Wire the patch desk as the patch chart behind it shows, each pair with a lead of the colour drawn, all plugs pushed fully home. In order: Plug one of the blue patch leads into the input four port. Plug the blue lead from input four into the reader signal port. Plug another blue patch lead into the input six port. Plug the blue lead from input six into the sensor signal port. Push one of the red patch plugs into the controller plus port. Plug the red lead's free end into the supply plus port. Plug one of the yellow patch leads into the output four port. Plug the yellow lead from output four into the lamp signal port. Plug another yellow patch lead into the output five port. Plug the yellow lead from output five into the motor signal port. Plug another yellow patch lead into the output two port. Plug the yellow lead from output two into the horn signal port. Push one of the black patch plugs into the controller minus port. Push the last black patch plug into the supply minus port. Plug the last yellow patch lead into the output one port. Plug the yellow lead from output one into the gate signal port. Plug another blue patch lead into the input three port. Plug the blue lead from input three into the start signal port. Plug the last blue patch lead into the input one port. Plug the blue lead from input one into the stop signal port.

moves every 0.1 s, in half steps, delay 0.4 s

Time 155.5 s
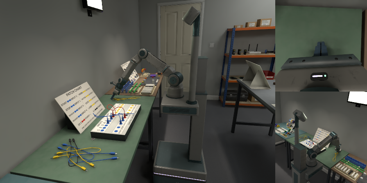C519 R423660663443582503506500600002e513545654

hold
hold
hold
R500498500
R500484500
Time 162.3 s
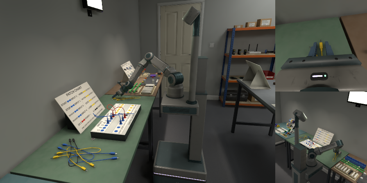C519 R427657670422559521526500596027e529561683

R500512500
R500500500
hold
hold
hold
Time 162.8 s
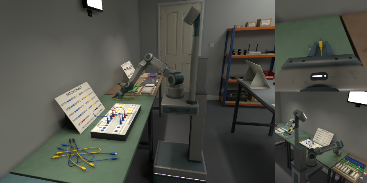C519 R427659670421558522526500596027e528563684

hold
hold
R500500500500500500473
hold
hold
hold
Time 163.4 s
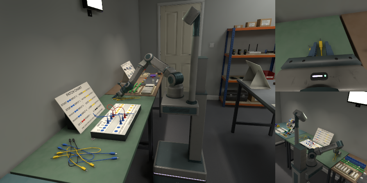C519 R427659670422559521526500596027e528562684

hold
hold
R485486503501500503500
R467468507506498505500
R447440511517490507500
R436418514529478506500
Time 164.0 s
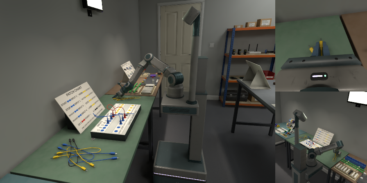C519 R427659670422559521526500596011e528562684

R445412510539466498500
R465414506548460491500
R481418501549458488500
R491422500549458485500
R496424498550460483500
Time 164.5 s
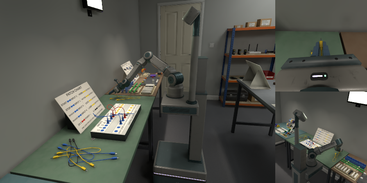C519 R415646672417552521515486598011e526557679

R500422496551460484500
R505420494551460484500
R512422495550460481500
R513422493550460481500
R511422492548462482500
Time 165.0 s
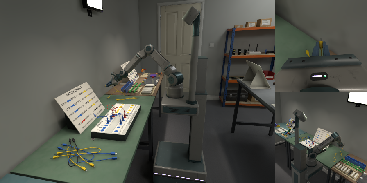C519 R411622672418556513471440575011e529535662

R512422495548462482500
R513420493548460482500
R513414493550458483500
R514410494550458483500e532478487
R515408492548458482500e530482491
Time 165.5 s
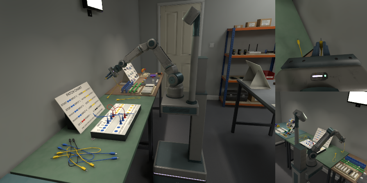C519 R415601671424564511440424525011e535522648

R514408494548458482500e524486492
R514408491548458482500
R514406491546458481500
R513404493545456483500
R513404493545456483500
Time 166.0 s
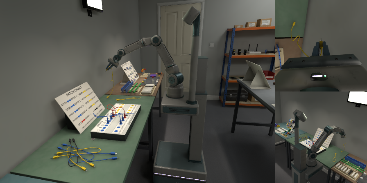C519 R418577669430570512431437465011e544517644

R514402491546456481500
R515396490545456483500
R516386490542462488500
R518382491537470494500
R516392490524480501500
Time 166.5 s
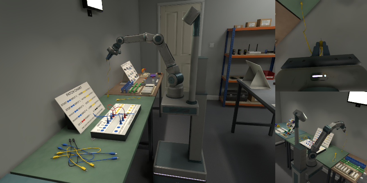C519 R422551667437575517448474419011e546515641

R513412493511492506500
R508440497504498505500
R505462498
R501482498
R500494500
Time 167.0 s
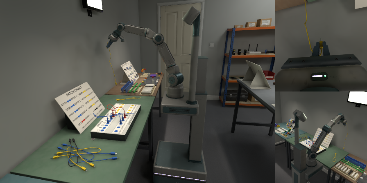C519 R427522664435573522468500405011e544514638

hold
hold
hold
hold
hold
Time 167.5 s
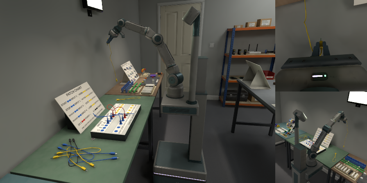C519 R427517664434572522468500405011e543515638

hold
hold
hold
hold
hold
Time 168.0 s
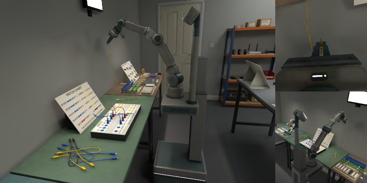C519 R427517664434572522468500405011e543515638

hold
hold
hold
hold
hold
